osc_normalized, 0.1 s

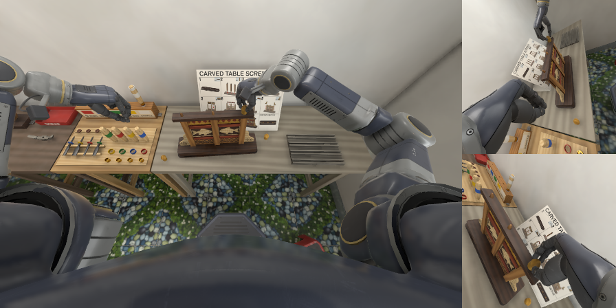R 522 -51 280, 3 4 -100, 83 56 4, 13, tips 14 32 123, 24 60 125, 5 61 125, -10 42 56, -22 41 51. L 441 360 308, 5 -8 -100, -56 83 -9, 0, tips 15 -44 124, 24 -52 126, 6 -53 125, -10 -41 61, -21 -41 55. Base. Head 0 62. Camera 93 1 708, 47 0 -88, 0 -100 0

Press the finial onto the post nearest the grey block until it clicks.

[0.008, -0.003, 0.007, 0.000, 0.000, 0.000, 1.00, -0.019, -0.093, 0.044, 0.006, 0.050, 0.025, 0.000, 0.051, 0.026, 0.000, 0.000, 0.000, 0.000, 0.000, 0.000, 0.006, 0.000, -0.002, 0.000, 0.000, 0.000, 0.99, 0.000, 0.000, 0.000, 0.000, 0.000, 0.000, 0.000, 0.000, 0.000, 0.000, 0.000, 0.000, 0.000, 0.000, 0.000, 0.000, 0.000, 0.000, 0.000, 0.000]
